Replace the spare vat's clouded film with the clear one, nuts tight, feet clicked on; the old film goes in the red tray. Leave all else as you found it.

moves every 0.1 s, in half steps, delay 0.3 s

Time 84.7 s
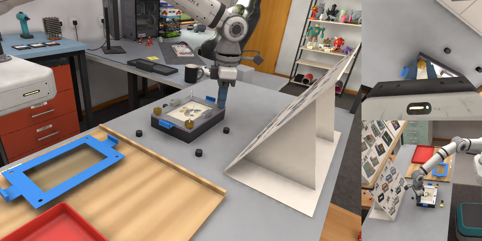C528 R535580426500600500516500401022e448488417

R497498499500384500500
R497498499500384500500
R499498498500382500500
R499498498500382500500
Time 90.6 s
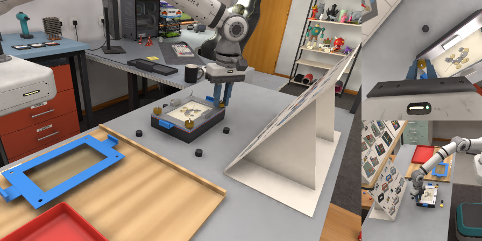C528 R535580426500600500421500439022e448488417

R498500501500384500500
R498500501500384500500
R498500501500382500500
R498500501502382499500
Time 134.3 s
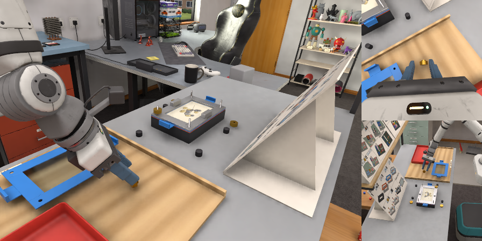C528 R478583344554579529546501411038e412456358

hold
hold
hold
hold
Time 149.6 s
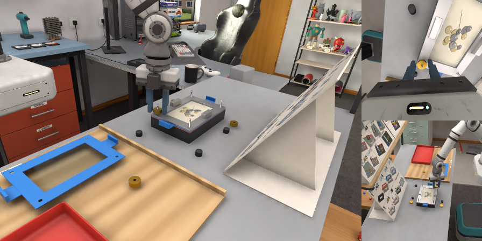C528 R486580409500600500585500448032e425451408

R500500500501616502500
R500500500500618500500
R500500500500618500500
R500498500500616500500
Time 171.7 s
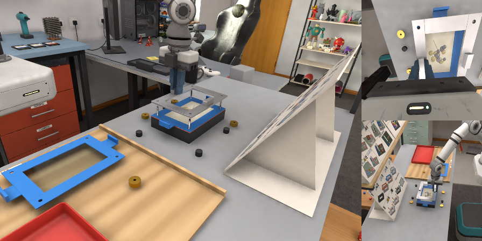C528 R499570426500600500579500439014e427454417

hold
R506492511499500498500
R513486525
R524490549
R533496567
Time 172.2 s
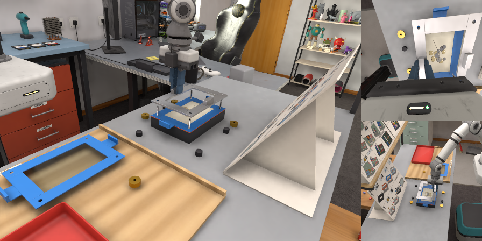C528 R500570427500600500579500439014e427454417

R542500583
R546498590
R545498593
R545498593501498497500
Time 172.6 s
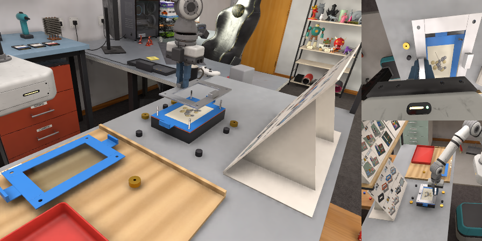C528 R508569443500600500579500439014e430459424

R545498593
R547498592
R546498590
R543502587
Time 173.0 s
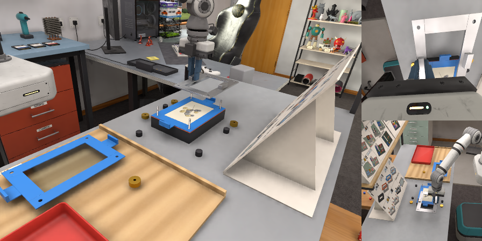C528 R516569460500600500580500440014e436470434

R533514569
R524532547
R512556523
R504574507
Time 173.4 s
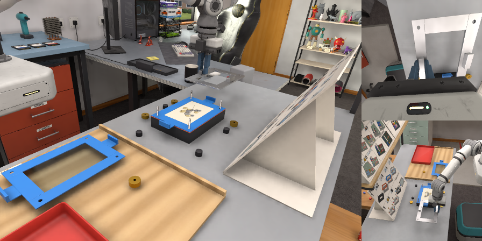C528 R525570477500600500580500440014e442488443

R502572499
R501558497
R500538500
R500524500
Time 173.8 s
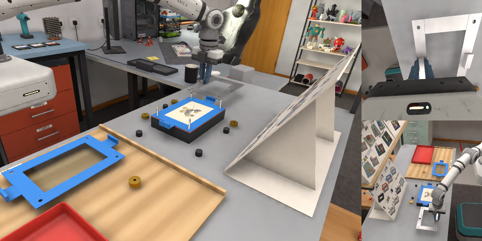C528 R527584480500600500580500440014e444499446

R500512500
hold
hold
R500500500500500500521
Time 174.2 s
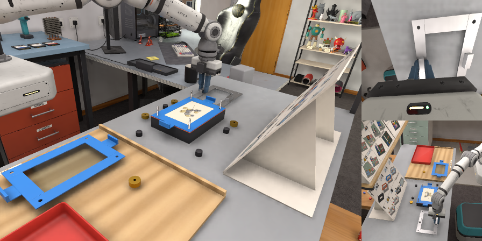C528 R527590480500600500580500440014e445503446

hold
hold
hold
hold
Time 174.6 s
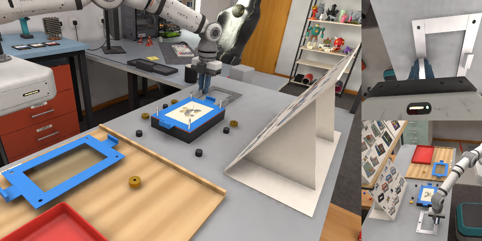C528 R527590480500600500580500440018e445503446

hold
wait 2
R498476501
R499448498500502500500
R500424494500508500500
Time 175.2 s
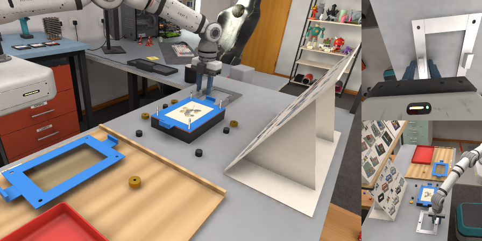C528 R527591480500600500580500440035e445503446

R501420485500518500490
R503436463500542500500
R503462440500568500500
R505484420500592500500
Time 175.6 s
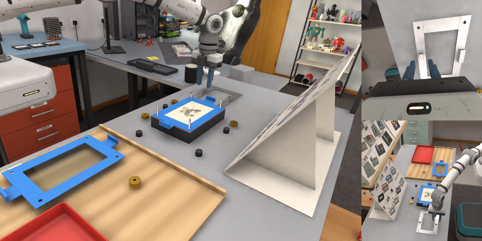C528 R527579479500600500577500437035e443495445

R506494410500606500500
R505498406500612500500
R505500406500610500500
R505500414500600500500
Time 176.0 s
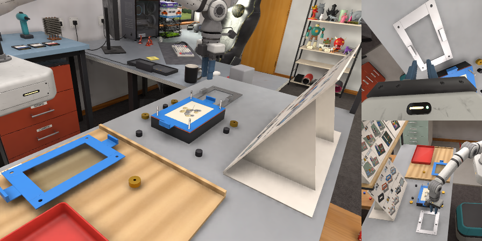C528 R528572466501600500533500406025e443485436

R505500427500586500500
R503508453500558500500
R500518475500532500500
R501514489498514501500
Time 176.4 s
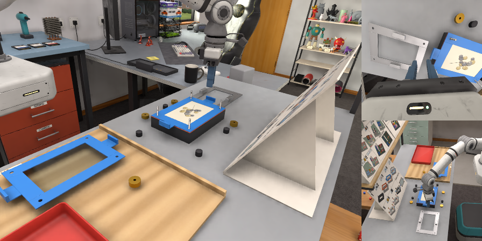C528 R529572445501600500452500412025e443480427

hold
hold
hold
hold
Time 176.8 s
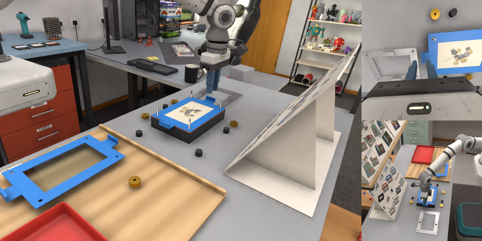C528 R529574442500600499439500420025e444481425

R500516500503500501500
R500532500
R500536500
R500528500
R498516501
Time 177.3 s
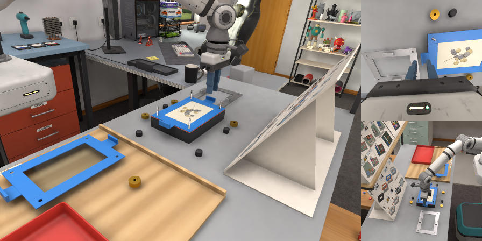C528 R529577442500600500440500420025e445483425

hold
hold
R500498500500500500476
hold
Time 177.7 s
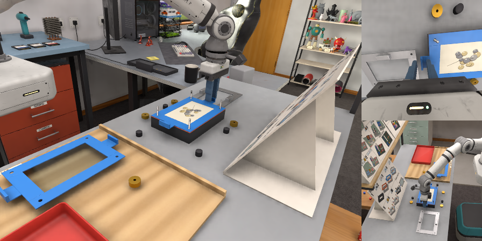C528 R529582442500600500440500420025e446485426

hold
hold
hold
hold
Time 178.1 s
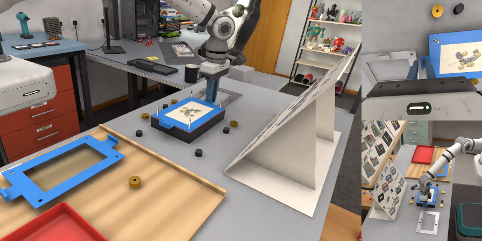C528 R529582442500600500440500420010e446485426

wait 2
R500484500
R500468500
R497456499
R498458501
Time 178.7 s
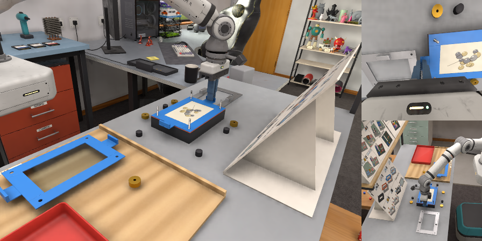C528 R529582442500600500440500420004e446484425

R500464500
R500472500
R500484500
hold
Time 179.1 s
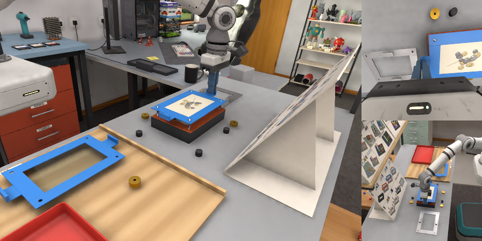C528 R529572442500600500440500420004e444480425

hold
hold
hold
R493496485
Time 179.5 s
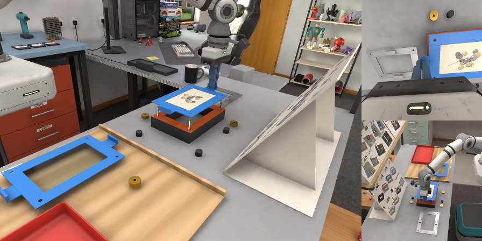C528 R529570442500600500440500420004e444480425

R486492469
R474492441
R463496420498500501500
R456498405
R454498399
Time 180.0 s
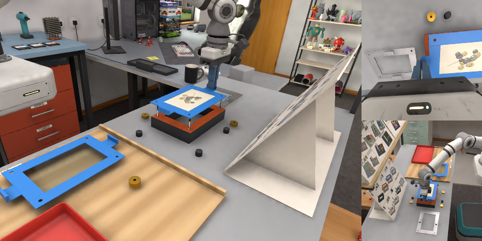C528 R527569437500600501440500420004e442475422

R454498397
R454498397
R454500397
R453500395
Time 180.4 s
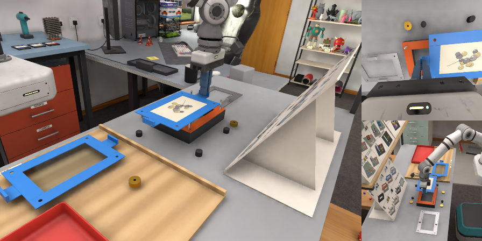C528 R518569417500600500440500420004e436464411

R453498395
R454498397
R454498399
R454500397
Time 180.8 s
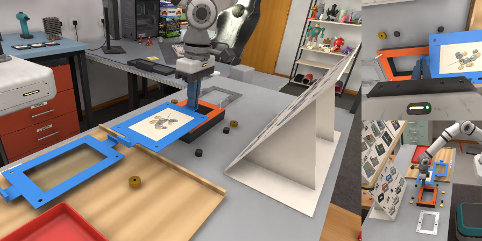C528 R508569395500600500440500420004e431457400

R454498397
R454500397
R454500397
R454500397
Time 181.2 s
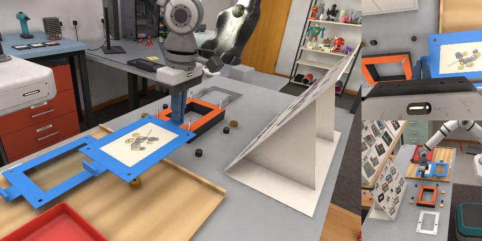C528 R498569373500600500440500420004e426454389

R454498397
R454498397
R454500397
R454500397
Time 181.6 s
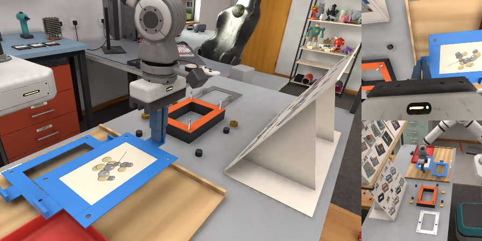C528 R488569352500600500440500420004e421452378

R454500397
R454498397
R454498397
R455500401500498500500
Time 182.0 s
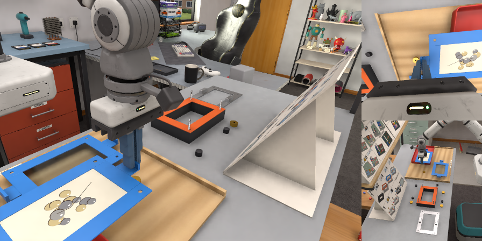C528 R477569327500600500440500420004e416453367

R461508414
R469514432498500501500
R482526459
R492532484
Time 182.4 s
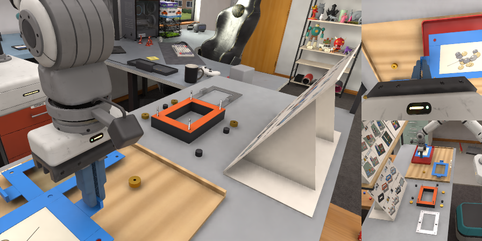C528 R468570307500600501440501420004e412457357

R499522496
hold
R500498500
hold
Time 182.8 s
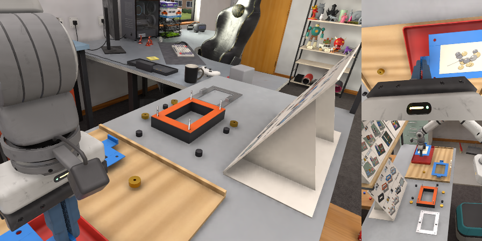C528 R465575301499600500440500420004e412460353

hold
R498518501
R497538503
R499548503
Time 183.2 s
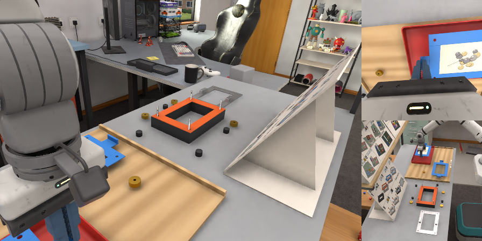C528 R465575301500600500440500420004e412460353

R500544500
R498532501
R498524501
hold
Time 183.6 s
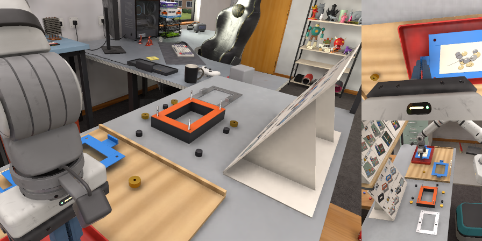C528 R465584301499600500440500420004e414465350

hold
R500500500
hold
hold
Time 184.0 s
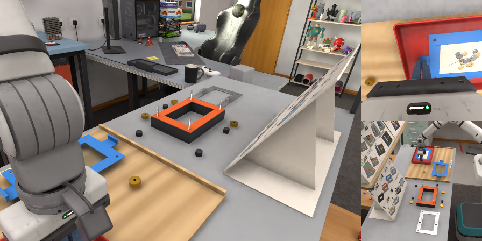C528 R465587301500600500440500420004e415466350

hold
R500498500499500498520
hold
hold
hold
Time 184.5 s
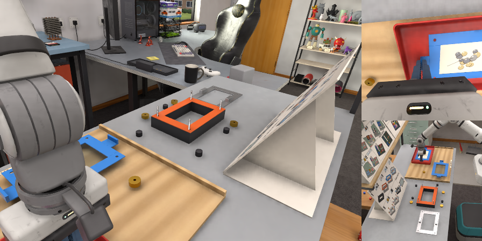C528 R465587301500600500440500420008e415466350

hold
hold
hold
hold
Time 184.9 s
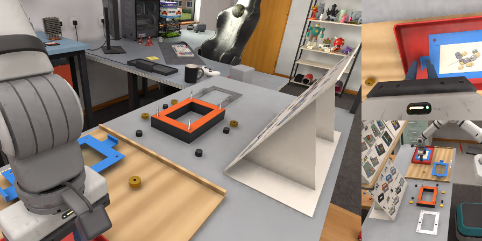C528 R465587301500600499440500420024e415466350

R498478501
R499454503
R499434511
R498430526
R498448551
R496472577
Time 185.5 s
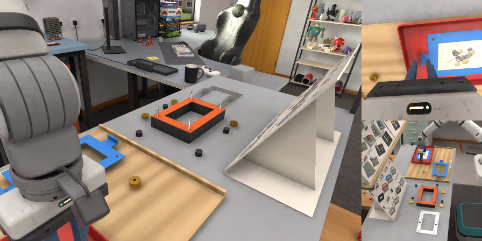C528 R465579302500600499440500420024e413461352

R495490594
R493496601
R493498606
R493500606
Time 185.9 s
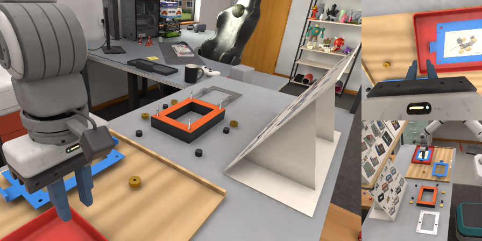C528 R464572317500600499440500420024e410452362

R493500606
R495500605
R495498605
R493500606503500501500
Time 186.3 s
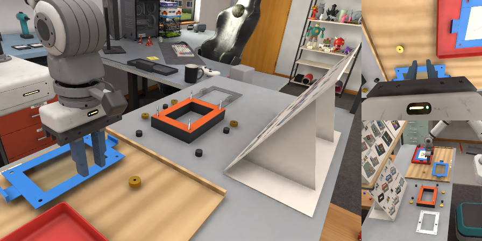C528 R463572339500600499440499420024e409445373

R493500606
R493500601
R495506588
R495516569
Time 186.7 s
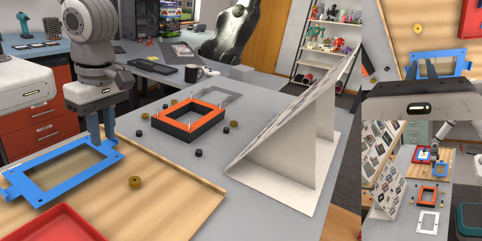C528 R462572362500600500440500420024e408440385

R499526540
R500530519
R500522506
hold
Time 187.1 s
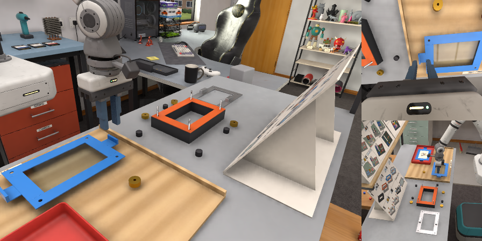C528 R461575376500600500440500420024e410440391

hold
hold
hold
R500516500
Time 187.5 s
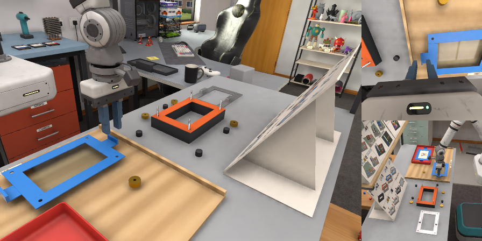C528 R461578377500600500440500420024e412441391

R499532503
R499538503
R500530500
R498516501
hold
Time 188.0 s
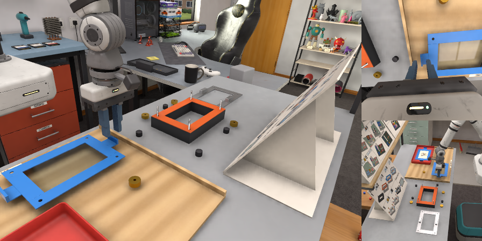C528 R461583378500600500440500420024e415444390

R500500500
R500500500500500500476
hold
hold
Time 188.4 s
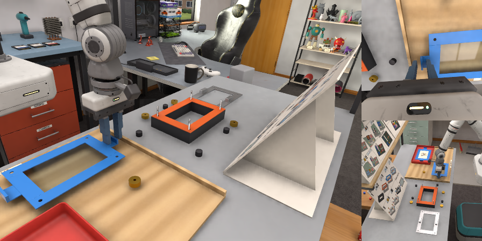C528 R461585378500600500440500420024e417445390

hold
hold
hold
hold
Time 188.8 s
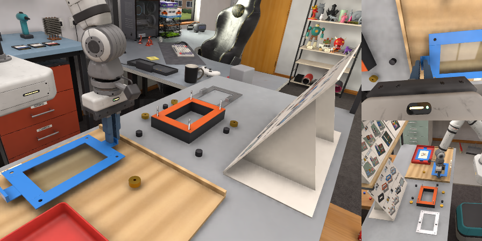C528 R461585378500600500440500420005e417445390

hold
R500474500
R500448500
R503426503
R509424510
